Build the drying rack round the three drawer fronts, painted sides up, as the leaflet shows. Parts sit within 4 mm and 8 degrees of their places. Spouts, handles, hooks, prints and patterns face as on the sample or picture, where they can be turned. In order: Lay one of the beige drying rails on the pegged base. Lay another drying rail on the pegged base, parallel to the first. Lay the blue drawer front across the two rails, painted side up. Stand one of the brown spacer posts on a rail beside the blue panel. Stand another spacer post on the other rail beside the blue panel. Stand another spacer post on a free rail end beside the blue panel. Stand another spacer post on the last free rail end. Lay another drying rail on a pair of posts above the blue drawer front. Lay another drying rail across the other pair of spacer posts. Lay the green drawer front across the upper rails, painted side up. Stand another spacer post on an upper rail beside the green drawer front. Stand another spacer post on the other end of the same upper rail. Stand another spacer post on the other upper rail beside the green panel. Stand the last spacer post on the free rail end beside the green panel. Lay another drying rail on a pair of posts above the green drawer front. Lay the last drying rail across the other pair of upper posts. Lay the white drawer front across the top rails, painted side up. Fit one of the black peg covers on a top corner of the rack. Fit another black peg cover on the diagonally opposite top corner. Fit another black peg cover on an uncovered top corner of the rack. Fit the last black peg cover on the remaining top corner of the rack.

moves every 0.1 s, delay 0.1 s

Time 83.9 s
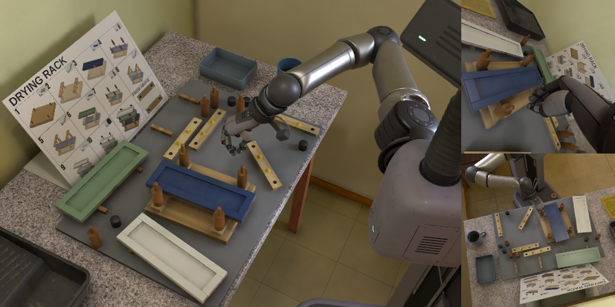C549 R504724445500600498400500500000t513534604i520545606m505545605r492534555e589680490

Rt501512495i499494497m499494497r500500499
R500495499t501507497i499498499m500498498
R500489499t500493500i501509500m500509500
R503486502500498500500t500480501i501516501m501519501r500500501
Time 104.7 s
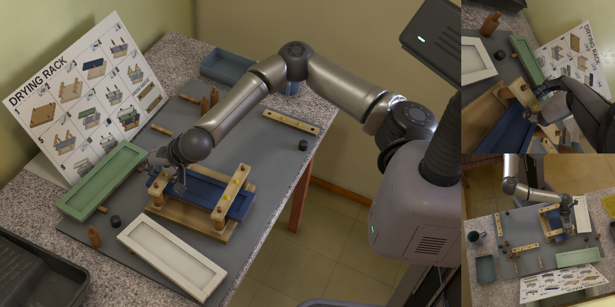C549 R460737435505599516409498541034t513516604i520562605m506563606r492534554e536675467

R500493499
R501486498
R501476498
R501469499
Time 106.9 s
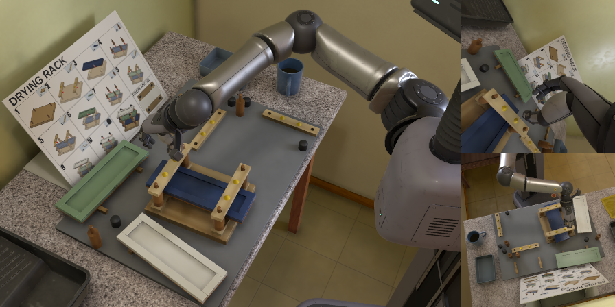C549 R460710435505599516409498541034t513516604i520562605m506563606r492534555e537655467

hold
hold
hold
B504502499
B516506498
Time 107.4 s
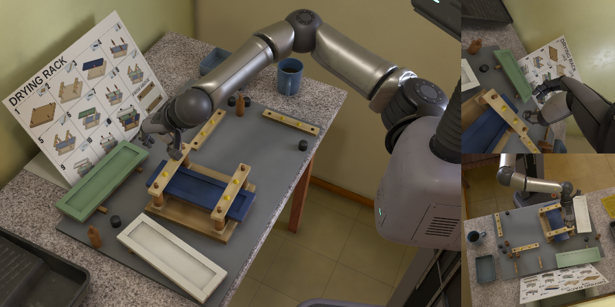C549 R460710435505599516409498541034t513516604i520562605m506563606r492534555e537655467

B530512495
B540515494
B541516494
B532512495
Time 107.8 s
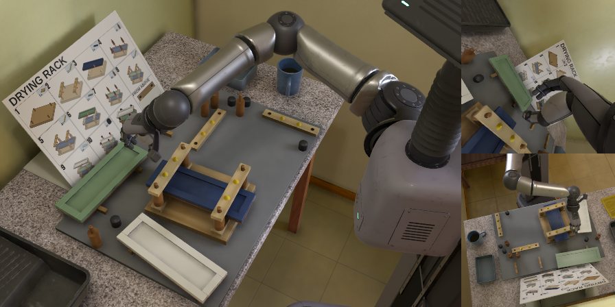C549 R447710434505599516409498542034t513516604i520562605m506563606r492534555e527655465

B516507497
hold
hold
hold
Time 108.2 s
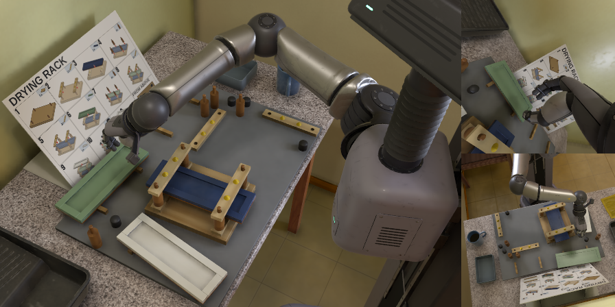C549 R441709433505599516410498543034t513516604i520562605m506563606r492534555e519655464

hold
hold
hold
hold
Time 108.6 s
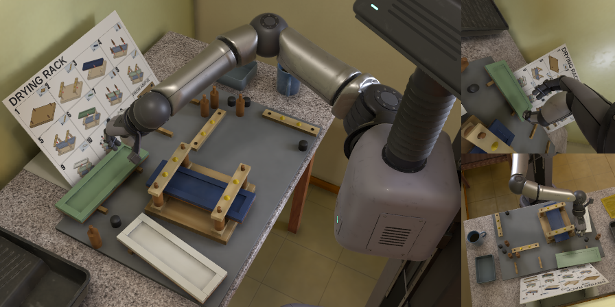C549 R441710433505599516410498543034t513516604i520562605m506563606r492534555e519655464

R501492499t500498500i500502500m499502500
R500486499t500489500i500511500m499511500
R496487501499501500500t500487500i500513500m500513500
R492496503497502499500t500490500
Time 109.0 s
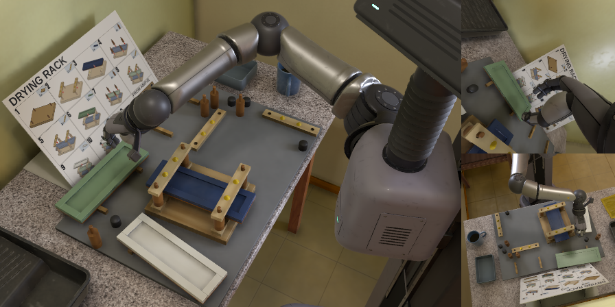C549 R441707433505599515410498543047t513510605i520569606m505569606r492534555e519654464

R486516506495503499500
R480534510494504498500
R476549512493504498500e488526491
R473557513492505499500e485531487
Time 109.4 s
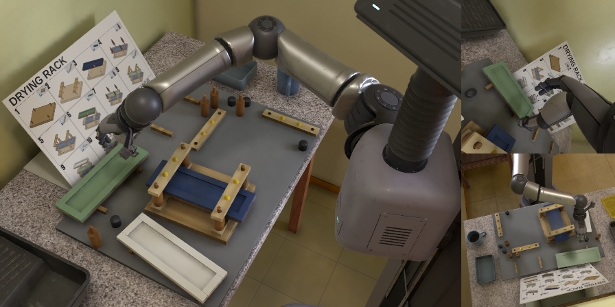C549 R436713436507599510411502546060t513503604i520576605m506576606r492534555e518656462

R473561514491505499500e484535485
R473562514491506499500e485536480
R475561513492505499500e484537476
R479558511493505500500e485536474
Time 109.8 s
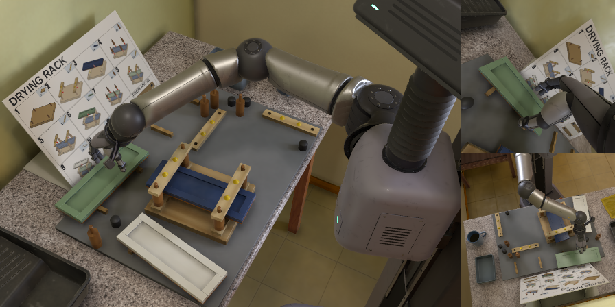C549 R427732440509600499414508551061t513503604i520576605m506576606r492534555e513666457

R486548507e489530478
R493535503e495522485
R498520500
hold
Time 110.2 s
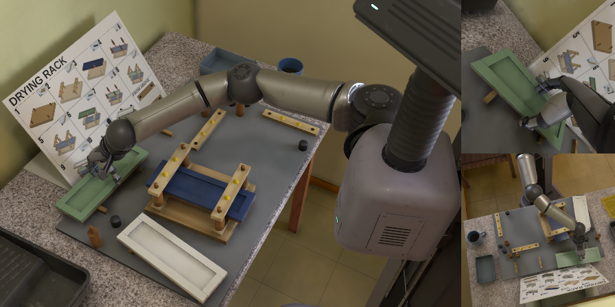C549 R423748443510599494416511553061t513503604i520576605m506576606r492534555e509676450

R501502499500500500500
hold
R501499499
hold
Ri497500501m498510500
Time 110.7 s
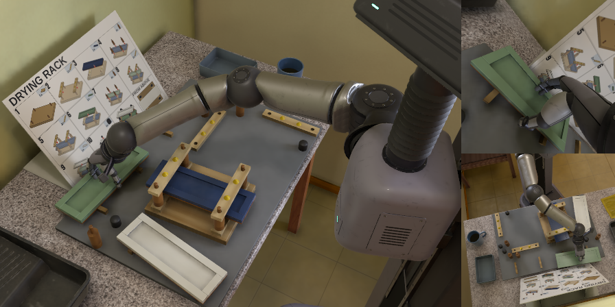C549 R423749442510599494416511553061t513503604i520576605m506576606r492534555e508678449

Ri498510498
Ri499510498m498510499
Ri501510498m499510498
Ri501510497m500510498
